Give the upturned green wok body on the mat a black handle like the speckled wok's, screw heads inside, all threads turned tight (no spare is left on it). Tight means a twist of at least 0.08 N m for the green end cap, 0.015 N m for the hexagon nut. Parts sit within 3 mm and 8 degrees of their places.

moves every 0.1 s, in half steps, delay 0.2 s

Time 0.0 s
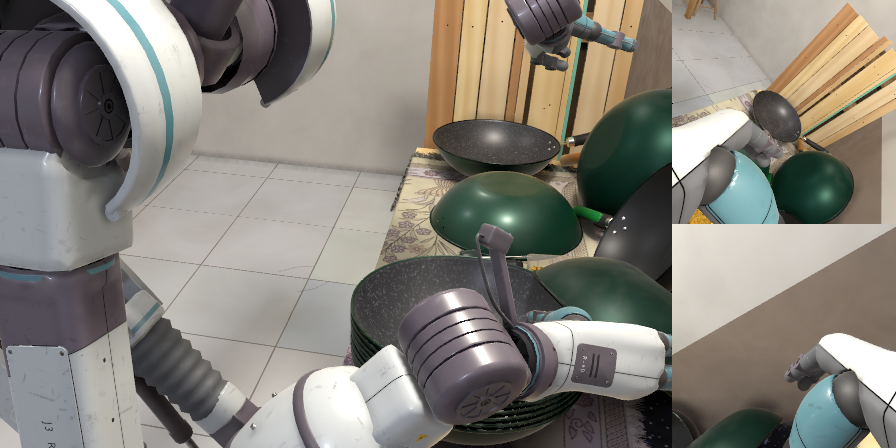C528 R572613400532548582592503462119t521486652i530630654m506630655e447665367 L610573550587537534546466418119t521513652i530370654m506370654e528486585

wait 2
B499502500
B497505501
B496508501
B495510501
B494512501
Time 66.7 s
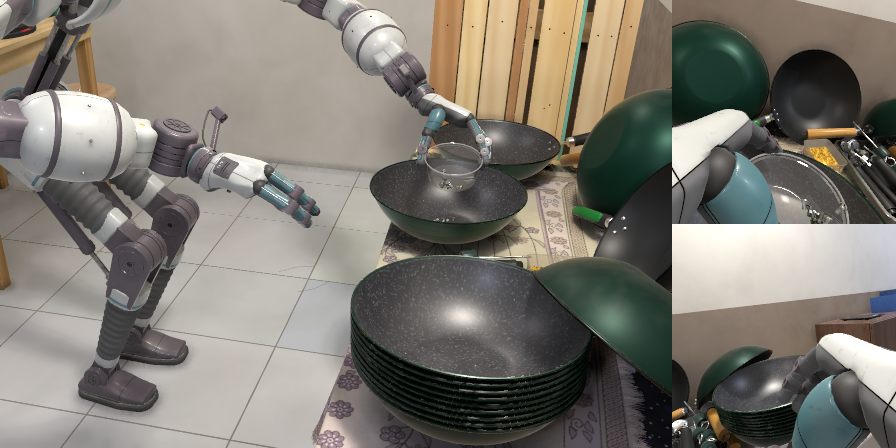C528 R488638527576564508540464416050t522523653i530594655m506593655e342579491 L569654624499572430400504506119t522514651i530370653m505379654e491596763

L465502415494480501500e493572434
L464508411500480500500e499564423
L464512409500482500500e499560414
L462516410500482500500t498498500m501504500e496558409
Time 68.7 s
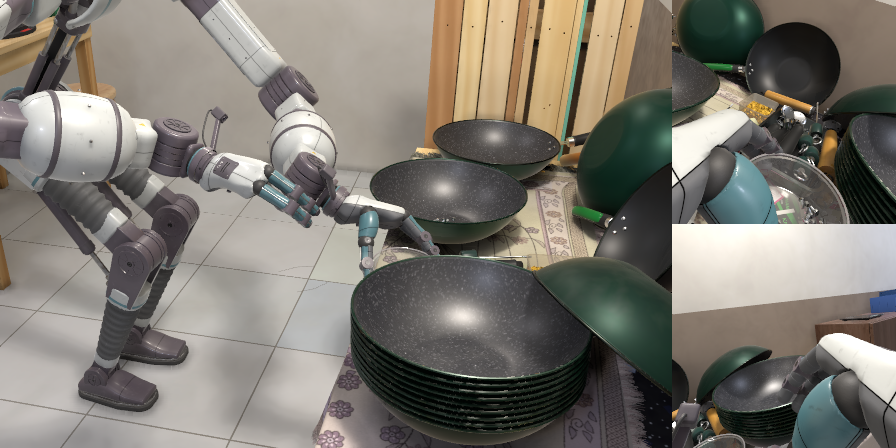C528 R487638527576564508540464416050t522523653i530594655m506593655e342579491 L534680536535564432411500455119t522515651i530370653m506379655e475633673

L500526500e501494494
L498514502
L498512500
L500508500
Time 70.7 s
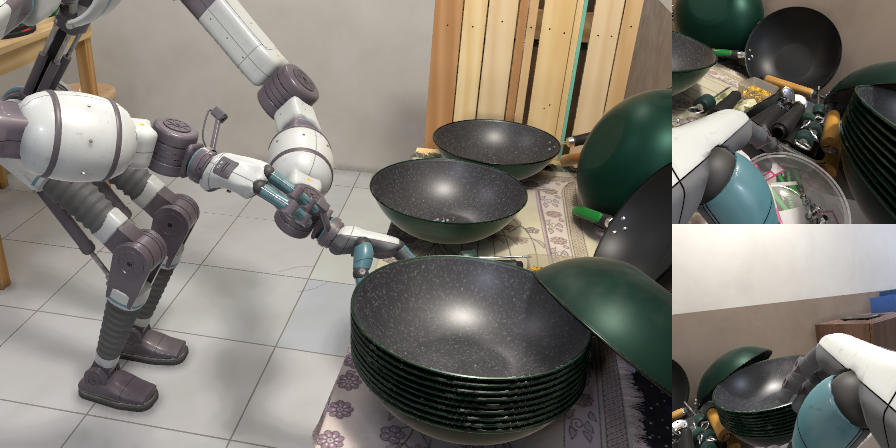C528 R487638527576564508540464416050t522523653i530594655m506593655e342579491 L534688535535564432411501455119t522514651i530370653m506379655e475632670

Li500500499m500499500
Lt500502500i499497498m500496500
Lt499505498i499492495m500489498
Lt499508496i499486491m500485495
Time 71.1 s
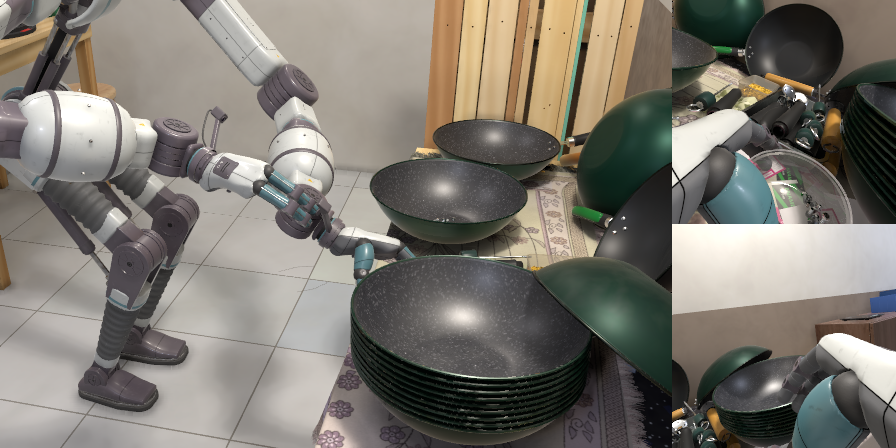C528 R488638527576564508540464416050t522523653i530594655m506593655e342579491 L534689535535564432411500455119t523517650i531368651m506377655e475632670

Lt499509495i500486491m500486494
Lt499507495i500489492m500489493
Lt500503497i500495497
Li500499500
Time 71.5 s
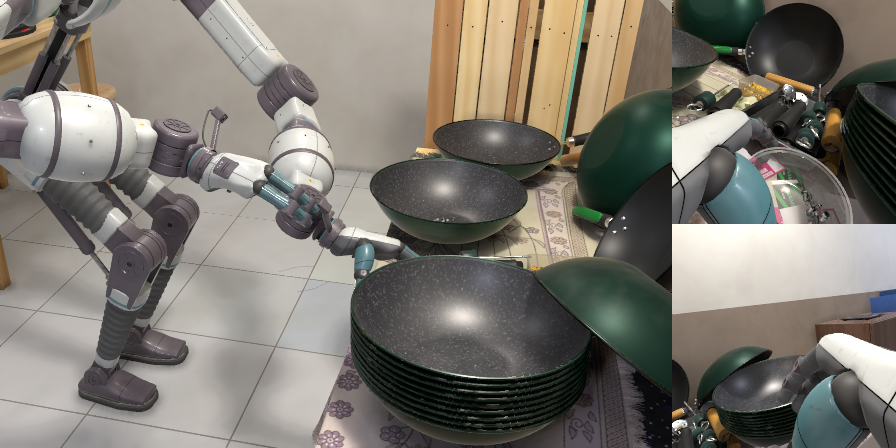C528 R488638527576564508540464416050t522523653i530594655m506593655e342579491 L534689535535564432411500455119t522527645i530352641m506360649e475632670

Li500502502
Li500503502
Li500503502
Li500503502
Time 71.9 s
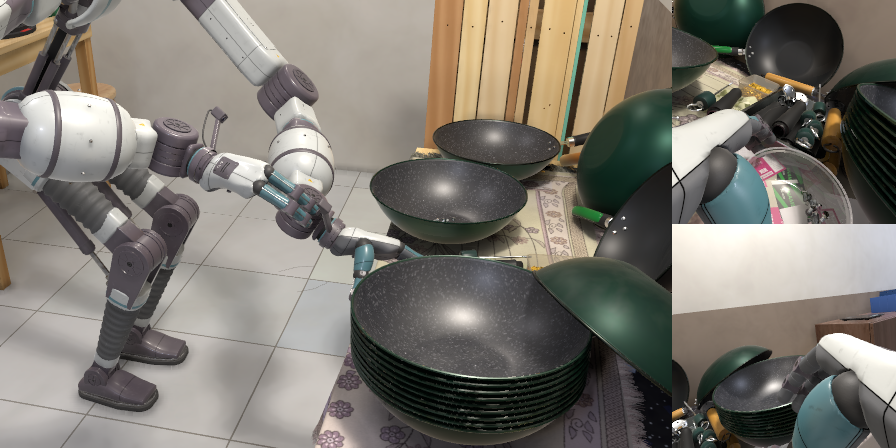C528 R488638527576564508540464416050t522523653i530594655m506593655e342579491 L534689535535564432411500455119t522528644i530351641m506356646e475632670

Li500503502
L497494505i500503502
L487478525t500499500i500503502
L476460545e520502557
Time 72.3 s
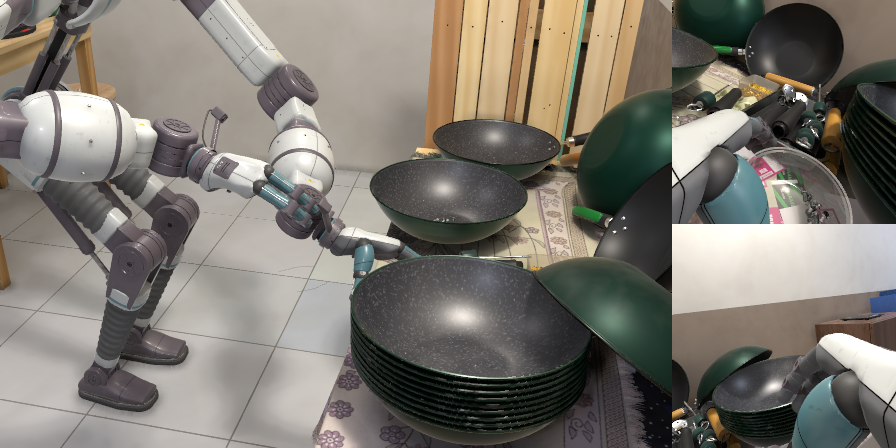C528 R488638527576564508540464416050t522523653i530594655m506593655e342579491 L533688535535564432411500455119t522527644i530356644m506356646e475632671

L474450552e523500565
L475444548e522498559
L478442543e519496553
L480438541e518492549
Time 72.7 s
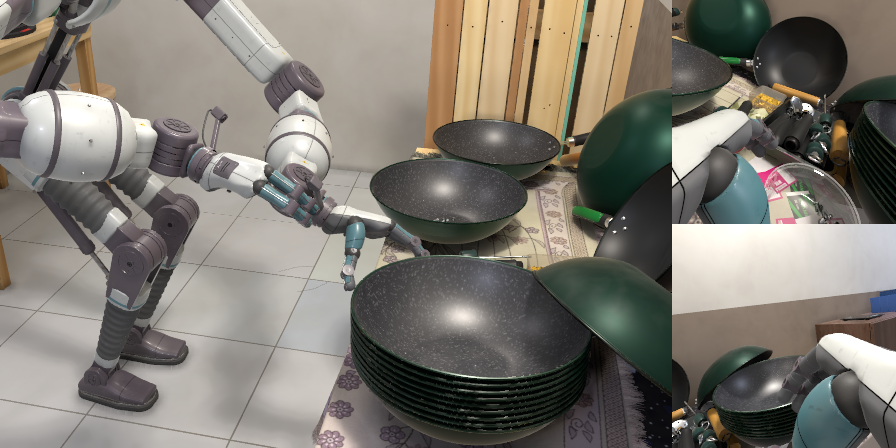C528 R488638527576564508540464416050t522523653i530594655m506593655e342579491 L528677547535564432411500455119t522526644i530358645m506356646e479633684

L480438541e517490545
L481444536e516490538
L488466521e509494523
L497490507
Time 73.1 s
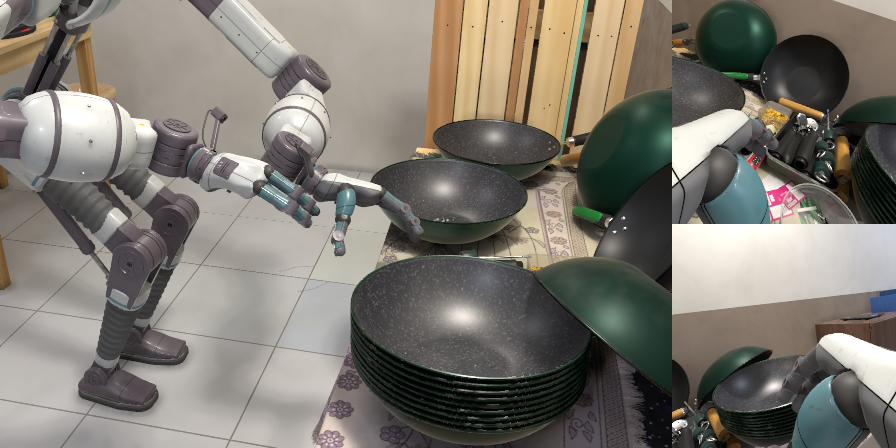C528 R488638527576564508540464416050t522523653i530594655m506593655e342579491 L524665554535564432411500455119t522526644i530358645m506356646e483631693

hold
hold
R500498502e493510505 L500496498e484516499
R504482501498498500500e451572540 L511462492499502496500e414568491
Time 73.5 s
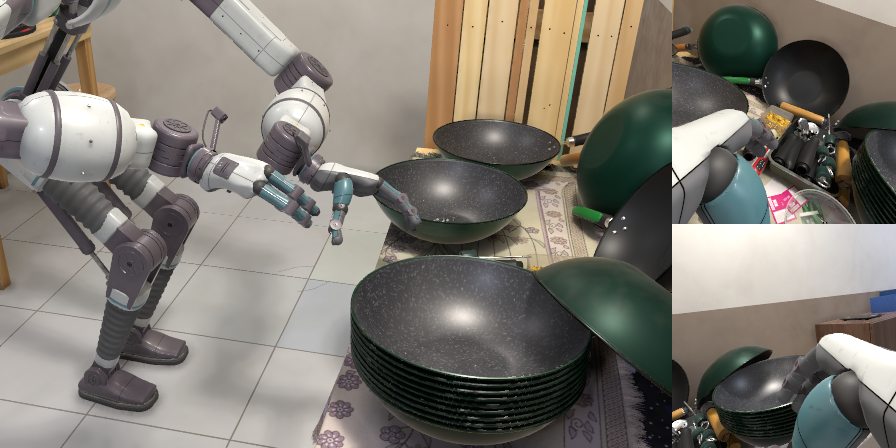C528 R488638527576564508540464416050t522523653i530594655m506593655e341579491 L524664555535564432411500455119t522526644i530358645m506356646e483631694

R509452496492494502500e416626582 L528418488498502490500e349594467
R508428488486492501500e418640610 L531406494498498488500e314582439
R505424487485494499500e444640627 L513436504e294560417
R502446489e466642647 L485492509500496502500e274542409
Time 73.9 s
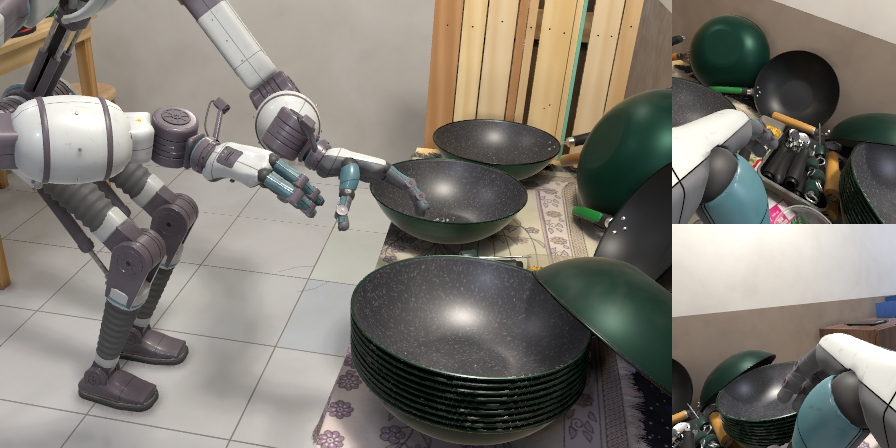C528 R489627525575566507544459420050t522523653i530594655m506593655e329599505 L528648553536562431410503456119t522526644i530358645m506356646e458645687

R497476496500502498500e486642666 L468532513502496508500e271518405
R492512510511506496500e500644684 L473534509e313502409
R489532518517508495500e505612650 L489520504e396498441
R495526515512506498500e504554579 Le465500476
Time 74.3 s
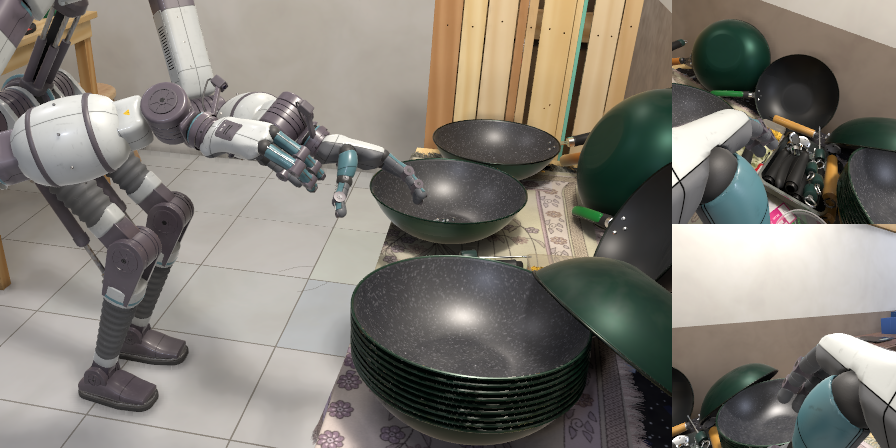C528 R488624526575565508542462418050t522523653i530594655m506593655e325628539 L523652555533565431410499456119t522526644i530358645m506356646e414650668

hold
hold
hold
Lt500499502i500502502m500501501
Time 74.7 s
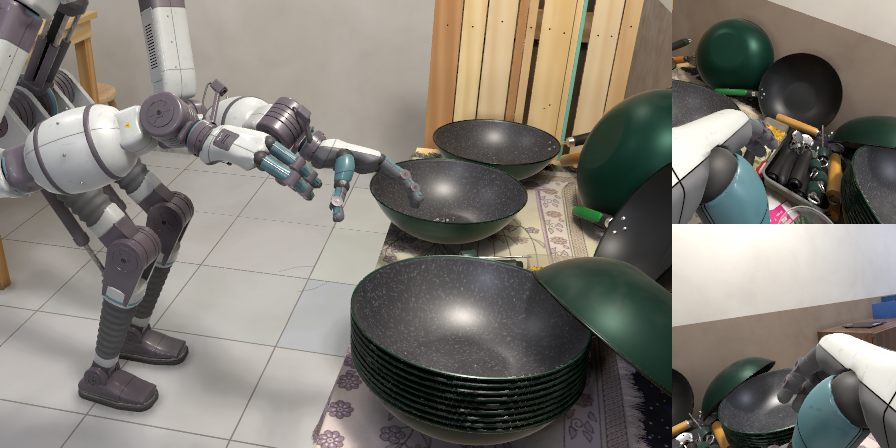C528 R488626527576565508540464416050t522523653i530594655m506593655e325635549 L524652555534564432411500455119t522526644i530358645m506356646e410650666

L500498502t503495504i500506505m500505503
Lt500491506i500514508m500509506
Lt501488506i500514507m500511507
Lt498490504i500507503m500509505
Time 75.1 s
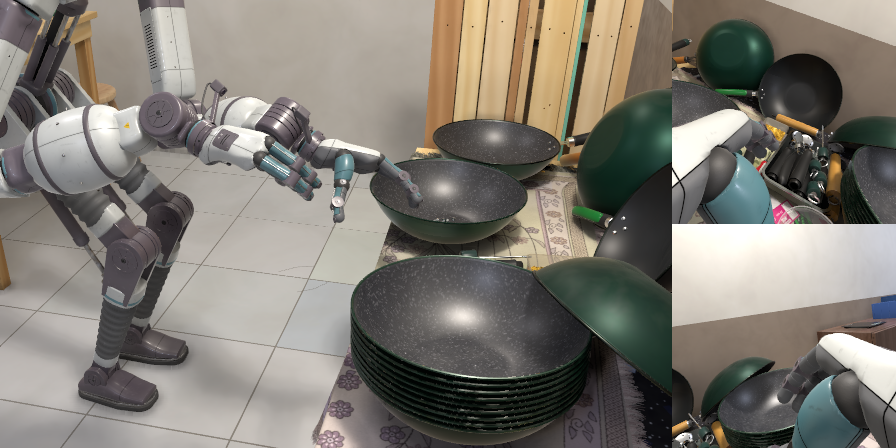C528 R488626527576565508540464416050t522523653i530594655m506593655e325635548 L524652555535564432411500455119t523523648i530363650m506361649e409650666

Lt499495502
hold
hold
hold
Rt500495501i499506501m500493497
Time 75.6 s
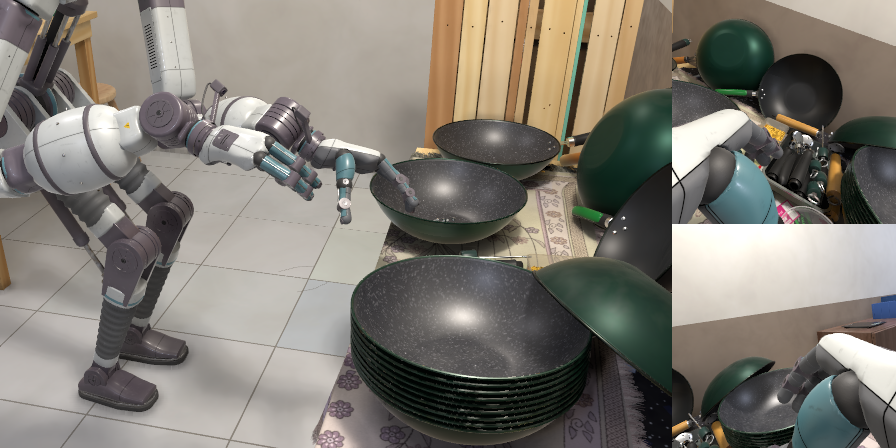C528 R488626527576565508540464416050t522523653i530594655m506593655e325635548 L524652555535564432411500455119t521514652i530370653m506369654e410650666

Rt500484502i497518502m501475482
Rt500472501i494527500m501466462
Rt500474499i493525498m502470446
Rt500478497i495519496m501484461
Rm501496477
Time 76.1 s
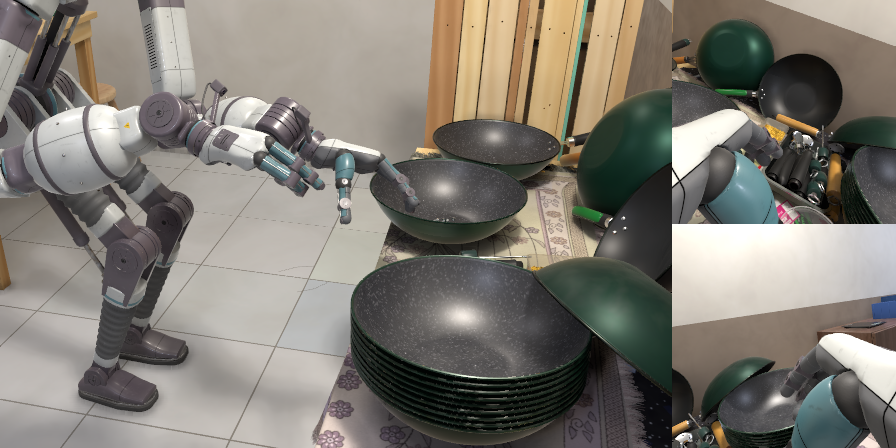C528 R488626527576565508540464416067t521502655i525616656m507563627e325635548 L524652555535564432411500455119t521514652i530370653m506369654e410650666

Rm501500492
hold
Rt500507501i500498500 L499498504t500493501i500507501m499502500
Rt500511502i499495502 L495492534505508493500t500489501i500510501m499506500e533516565
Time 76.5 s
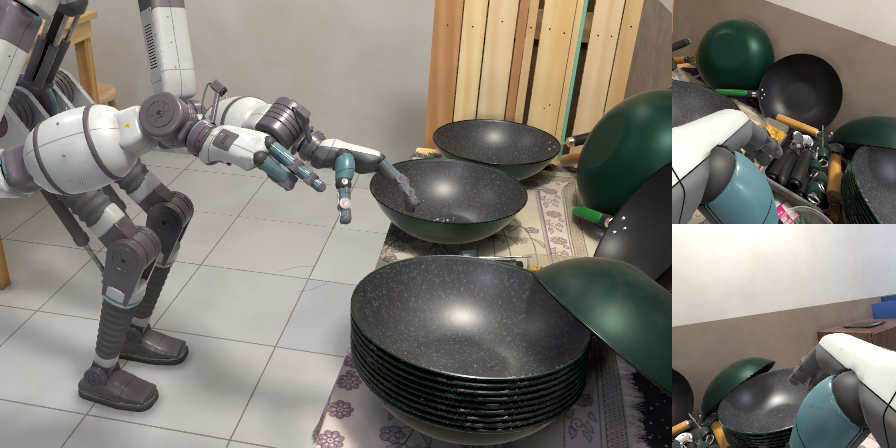C528 R488626527576565508540464416085t521487652i522629653m508555594e325635548 L524652555535564432411500455119t521514652i530370653m506369654e410650666

Rt500513501i499492501 L491488567511516485500t500487501i500512501m500509500e571526633
Rt500512500i500492500 L491486589515522481500t500488500i500511500m500511500e572522655
Rt500511500i500491500 L489482596515524481500t500489500i500511500m500511500e548514649
R516504521496492503500t500511500i500490500 L485482597515526481500t500489500i500511500m500511500e531506645
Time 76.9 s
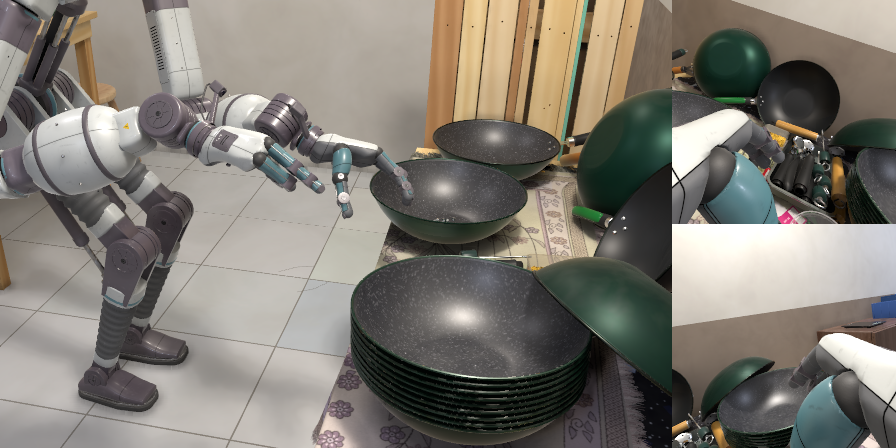C528 R488626527576564508540464416069t522498653i521621655m509555593e325635548 L523650565535566433408510462102t522502653i529382654m506377654e420654687

R542510555492480510500t500509498i500490500 L485482597516526478500t500489500i500511500m500511500e527496646
R562512575489472515500t501510492i500489498 L489482600516526478500t500489500i500511500m500511500e520490643
R567514582489470516500t502511484i500489492 L492486602514524479500t500489500i500511500m500511500e513484638
R566514583489468516500t502510482i501490487 L495490599514524479500t500490500i500505500m500511500e518470643
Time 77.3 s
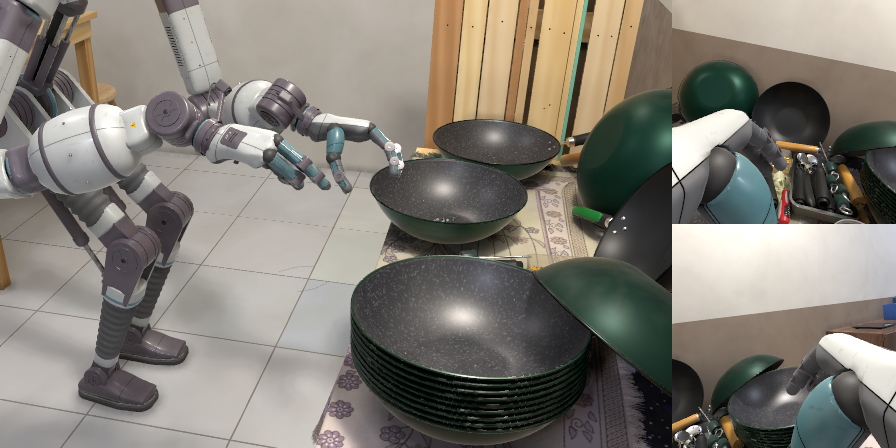C528 R493628535572568513550463422050t522512652i521609655m509555593e333633540 L520646586534568435406528481075t522488653i529396654m506390654e426654717

R564514583489468515500t502507488i503491484 L503492597516526478500t500498500i500505500m500511500
R566514583489468515500t501506494i503491488 L511498598516526478500t500499500i500504500m500505500
R566514583489468516500t500508498i502490493 L520508598516526478500t500498500m500504500e532434640
R566514583489468516500t499510499i501490498 L524510597514526479500t500492500i500504500m500501500e533424636
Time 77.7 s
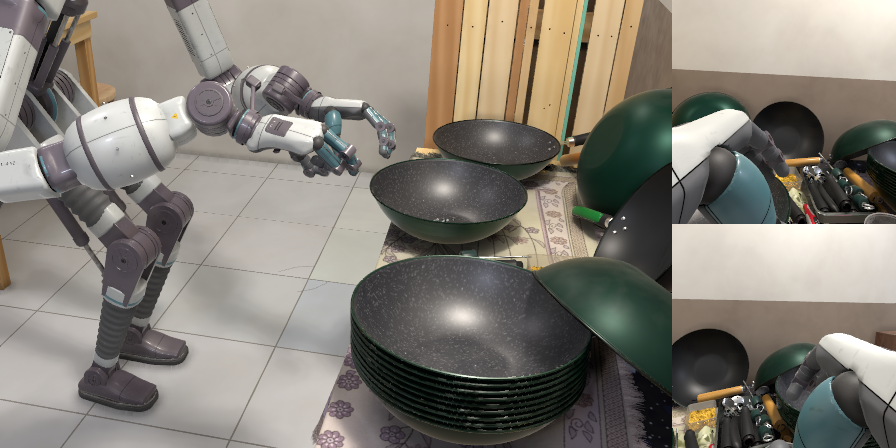C528 R507631553560577522570463439030t524524634i524594639m509555593e351629527 L520644607533570437410544502055t522480653i529404654m506404654e431645747

R568514584489468516500i501490500 L525512597514524479500t499500500i501500500e529418627
R568514584489468515500t500504500i500495500 L525514597514524479500t499500500i501500500
R568514584489468515500t501504500i501495500 L527512596516526478500t500502500m500501500
R569518582491470516500t501496500i501498499m500500499 L528512598516526480500
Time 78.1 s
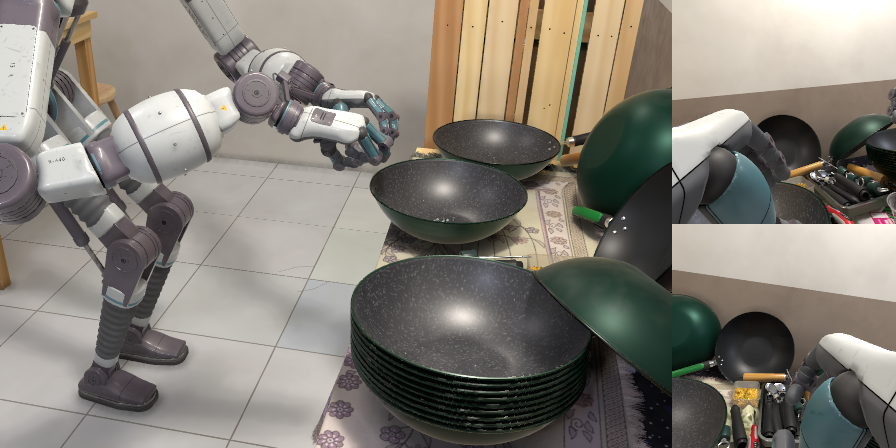C528 R523636574542587527587469463014t524534633i526581635m509555593e375626522 L526647631534572439423558525050t521477653i530407654m506406654e436629774

R571522580491470514500t501504497i502490496m500500497 L528512598516524480500
R573528577491470514500t500499500i500498500m500499500 L527514596514524479500
R576532573489470515500t499503500m500500501 L527514596514524479500
R577534570489472515500t499502501e613480535 L527514596516524478500
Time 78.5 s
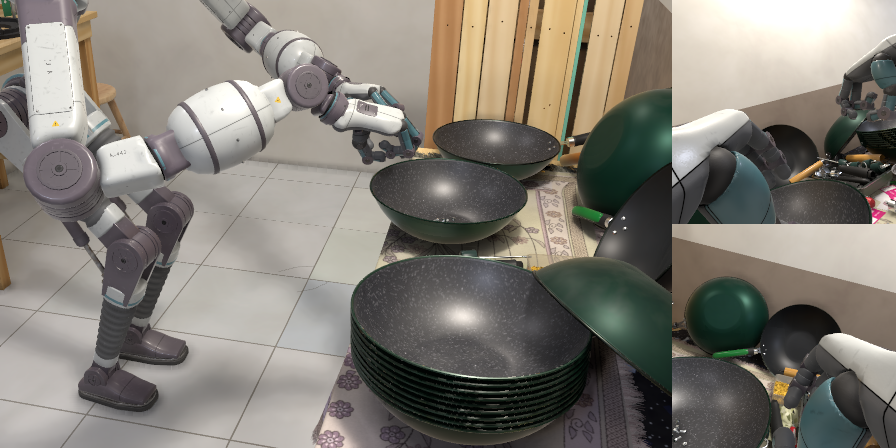C528 R538641591526593528596477485008t525536632i527574633m509554591e400624526 L532649652536573442439565545050t521477653i530407654m506407654e437612792

R577536570491472514500t500505499i500496499m500500499 L527512596516524478500
R577536570490472512500t501511496i502489495m500499496 L520510571511518485500
R578536572490472512500t500501501i500501501m499500500 L508506531
R577538570490472512500i499505502m500500501 L501502504502502500500
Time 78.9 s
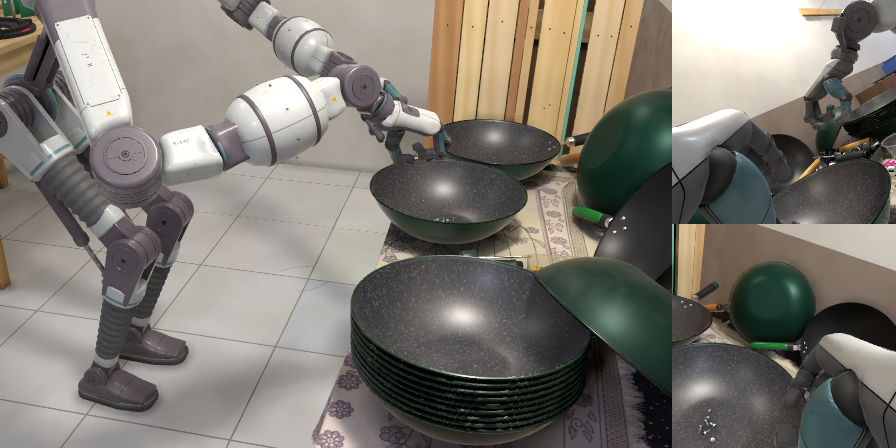C528 R552649604512596524599487505005t524539632i527575634m509554592e424620535 L537651670537574444457567560050t521477653i530407654m506407654e436600801

R577538570489472515500
R558526554492478510500
R526508527t500499500
R503502504
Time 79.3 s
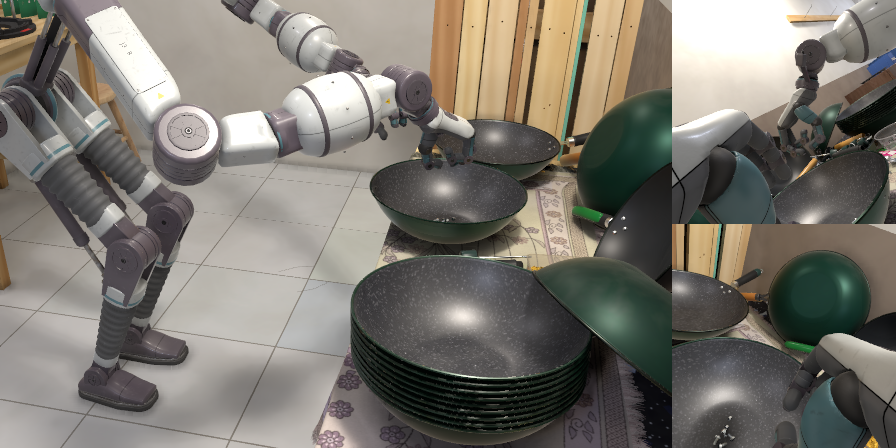C528 R567657618497598518596499527006t524539633i526577635m509554592e445613549 L537652671537574444459567562050t521477653i530407654m506407654e437600801

hold
hold
hold
R502500502
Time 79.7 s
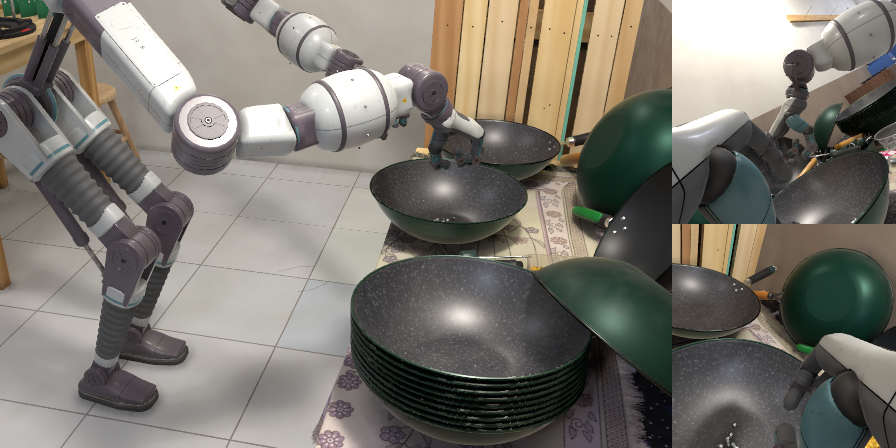C528 R569657620496598517596499528007t524539633i526577635m509554592e445614550 L537652671537574444459567562050t521477653i530407654m506407654e437600801

R502500502 L502500502
hold
hold
R500506500 L500504500
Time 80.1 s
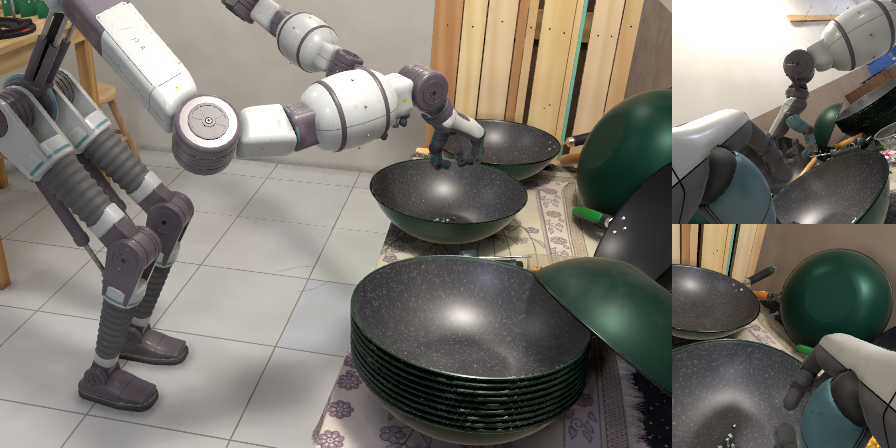C528 R569658620496598517596499528007t524539633i526577635m509554592e446614550 L538652671537574444459567562050t521477653i530407654m506407654e437600801

R500528500 L504524501
R500554502 L511544502
R500566502e495514513 L512554500
R500568502e495514513 L512554500
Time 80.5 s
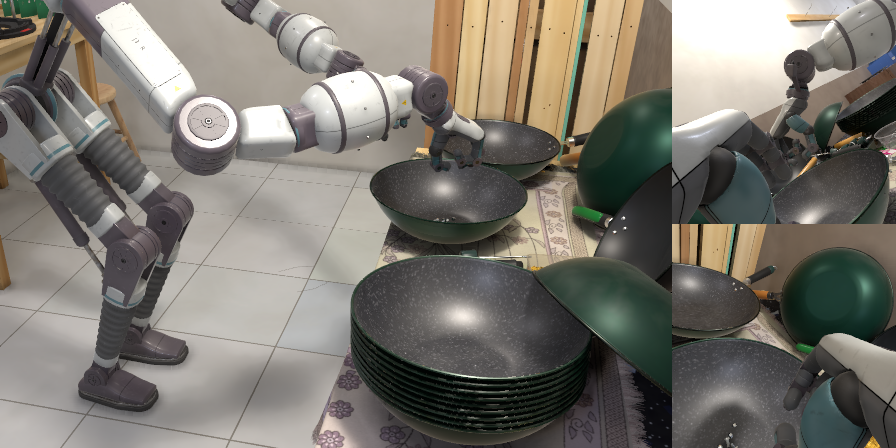C528 R569662620496598517596499528007t524539633i526577635m509554592e445615552 L538655672537574444459567562050t521477653i530407654m506407654e436603799

R500566502 L513552495
R498566502 L515550491
R500564502 L517546482
R498562502 L516544478500500500500e503538465
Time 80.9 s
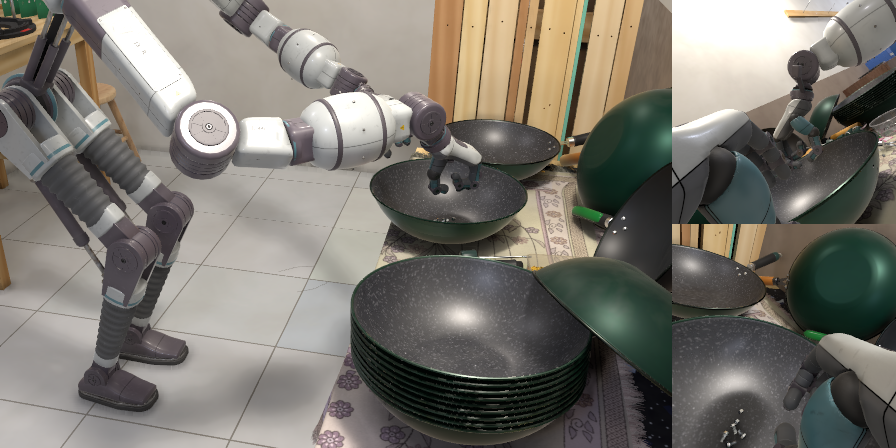C528 R569676621496598518596499529007t524539633i526577635m509554592e444619555 L541667671537574444459567562050t521477653i530407654m506407654e436611793

R500538502 L509528486
R502512498
R500498498
hold
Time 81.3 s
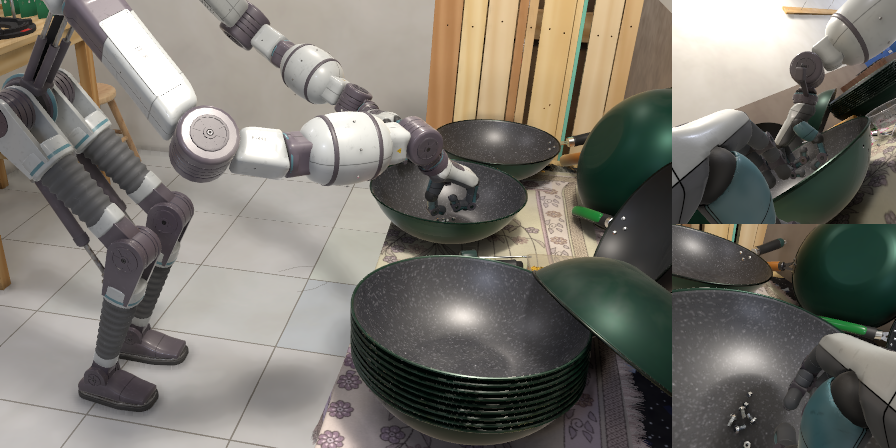C528 R569687621496598518596499528007t524539633i526577635m509554592e443621558 L544675668537574444459567562050t521477653i530407654m506407654e437616788

hold
hold
hold
L500498498
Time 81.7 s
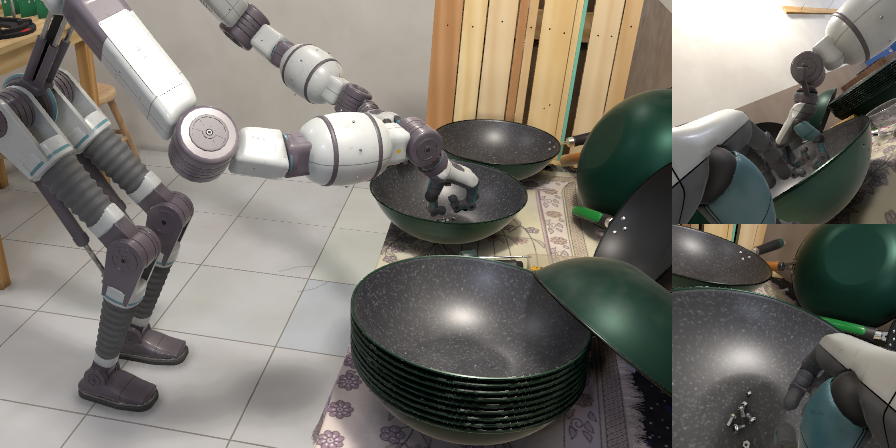C528 R569686621496598518596499528007t524539633i526577635m509554592e443621558 L543674668537574444459567562050t521477653i530407654m506407654e437616788

R500498498
hold
R500500500
hold
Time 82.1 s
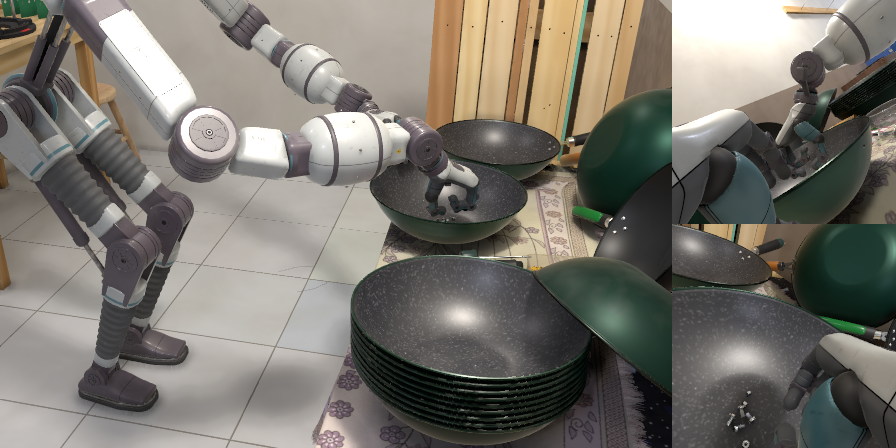C528 R569686620496598518596499528007t524539633i526577635m509554592e443621558 L543674667537574444459567562050t521477653i530407654m506407654e437616788

Lt500497500i500503500m500503500
Lt500495500i500504500m500504500
Lm500504500
Lt500496500i500504500m500504500
Lt500497500i500504500m500504500
Lt500497500m500504500
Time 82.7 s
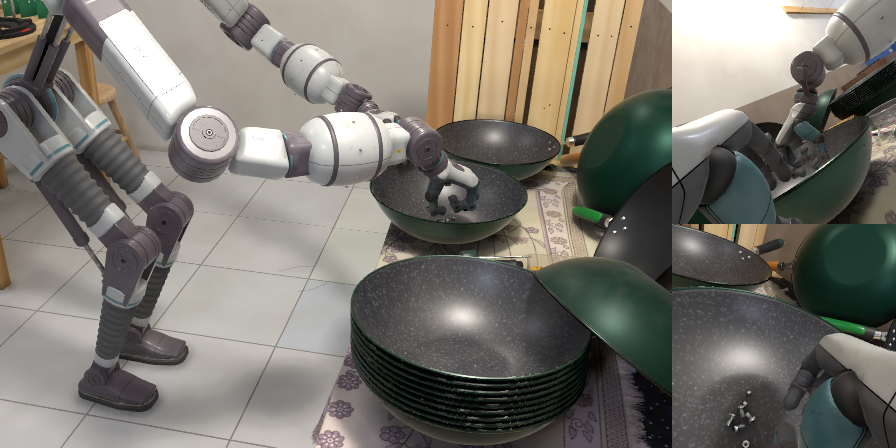C528 R569686621496598518596499528007t524539633i526577635m509554592e443621558 L543674667537574444459567562040t522472653i530412654m506412654e437616788

Lt500496500i500504500m500504500
Li500504500m500504500
Lt500496500i500504500m500504500
Lt500496500i500504500m500504500
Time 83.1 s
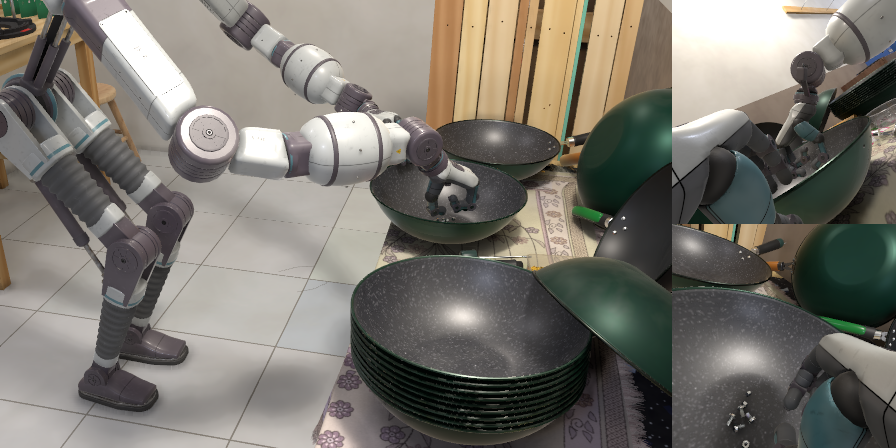C528 R569686621496598518596499528007t524539633i526577635m509554592e443621558 L543674667537574444459567562031t522469653i530417654m506417654e437616788

Lt500496500i500504500m500504500
Lt499496500i500504500m500504500
Lt499496500i500504500m500504500
Lt500496500i500504500m500504500
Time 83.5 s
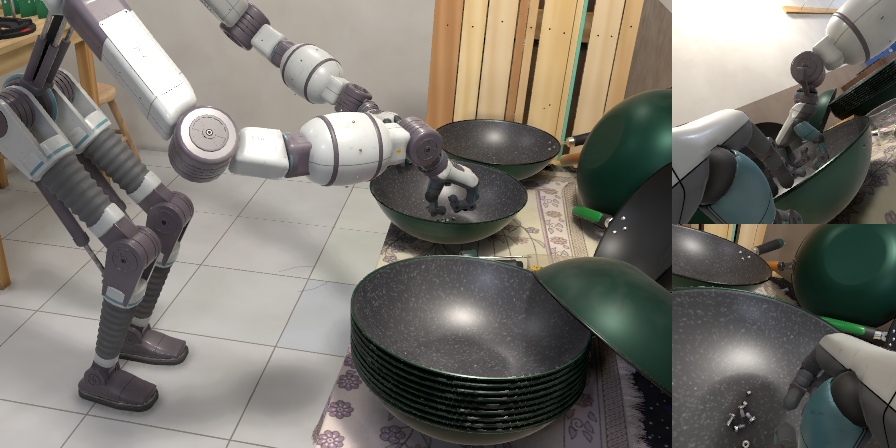C528 R569686621496598518596499528007t524539633i526577635m509554592e443621558 L543674667537574444459567562023t522465653i530421654m506421654e437616788

Lt500496500i500504500m500504500
Lt500496500i500504500m500504500
Lt500496500i500499500m500499500
Lt500496500i500499500m500499500
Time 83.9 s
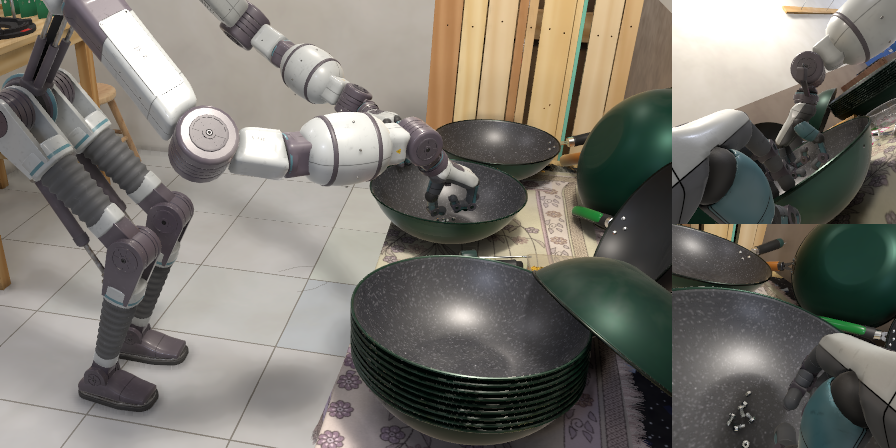C528 R569686620496598518596499528007t524539633i526577635m509554592e443621558 L544674667537574444459567562014t521460653i530425655m506425654e437616788

Lt500496500
Lt500496500
Lt500496500
Lt500496500
Lt500496500
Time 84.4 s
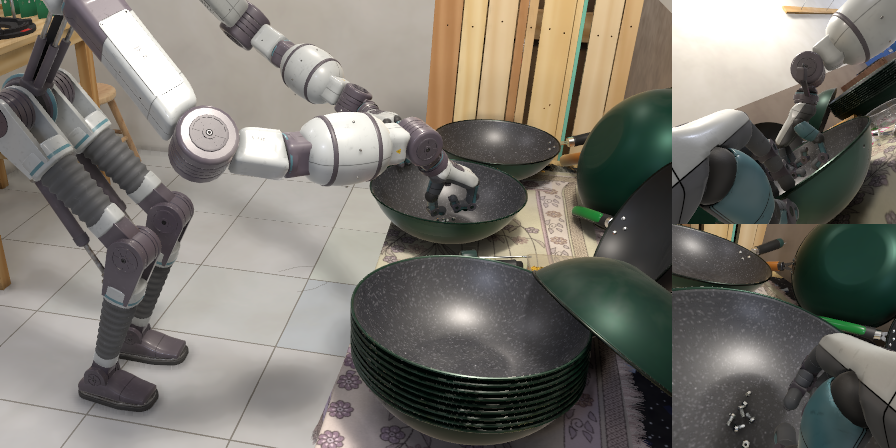C528 R569686621496598518596499528007t524539633i526577635m509554592e443621558 L543674667537574444459567562009t522453653i530424655m506424655e437616788

Lt500496500
Lt500499499i500502499m500501499
Lt501492497i499507498m500504499
Lt501484493i499512496m500506497
Lt502479491i499515495m500508497
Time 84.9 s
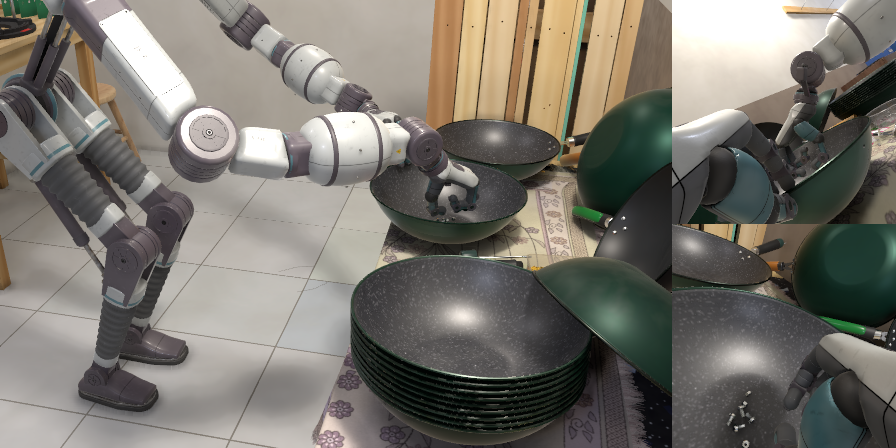C528 R569686621496598518596499528007t524539633i526577635m509554592e443621558 L543674667537574444459567562005t522450653i530425654m506424654e437616788

L498500502i500514495
L498500502i500514495
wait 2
R492502500502514500500
R485502499506530499500
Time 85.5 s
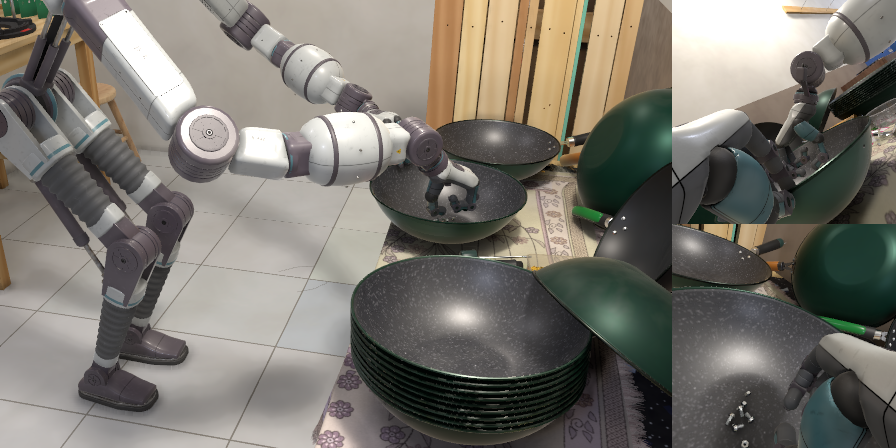C528 R569686621496598518596499528007t524539633i526577635m509554592e443621558 L543674667537574444459567562000t522445651i530427654m506426654e437616788

R482504500507536496500
R484502501505538497500
R484504503505538497500
R484504503505536497500
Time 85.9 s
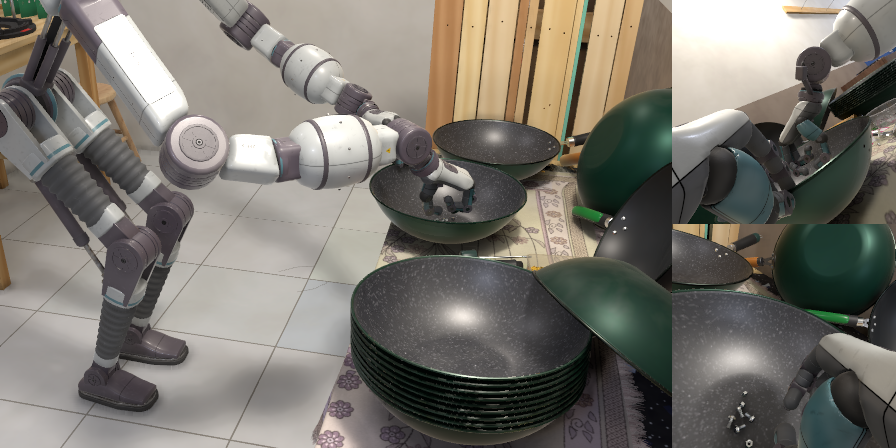C528 R566687620502598522600497507007t524539633i526577635m509554592e435628559 L543674668537574444459567562000t522445651i530427654m506426653e437616788

R484504501505536497500e464534524
R484504501505536497500
R484504503505536497500
R484506503505536497500
